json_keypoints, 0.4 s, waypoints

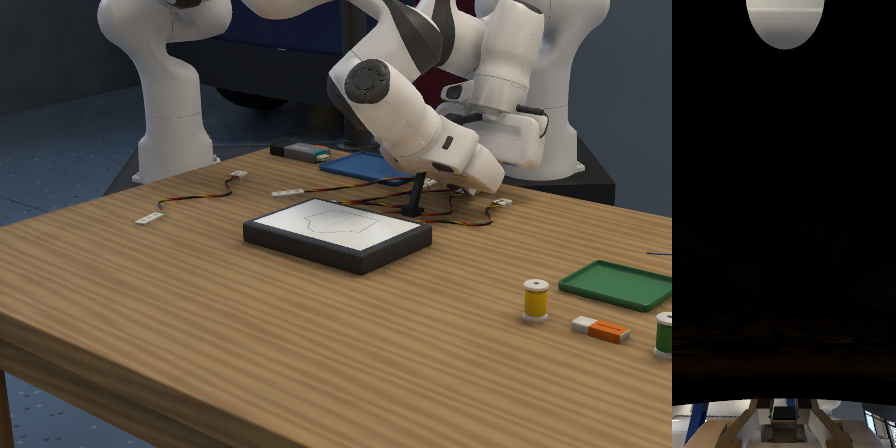R 569 159 20, -52 50 -69, -70 -72 0, 20. L 544 183 21, 31 -29 -91, -69 -72 0, 22. Camera 2221 7 520, -95 -2 -32, -1 100 -3
{"right": {"points": [630.8, 98.8, 103.1, 582.5, 173.2, 19.9, 554.9, 144.7, 19.9]}, "left": {"points": [506.8, 217.9, 129.6, 529.3, 167.5, 20.9, 558.4, 198.1, 20.9]}}

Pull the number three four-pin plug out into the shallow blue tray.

{"right": {"points": [637.3, 91.8, 105.6, 585.1, 159.6, 20.9, 571.0, 145.5, 20.7]}, "left": {"points": [497.9, 228.9, 127.5, 526.6, 187.6, 18.2, 540.3, 202.2, 18.0]}}
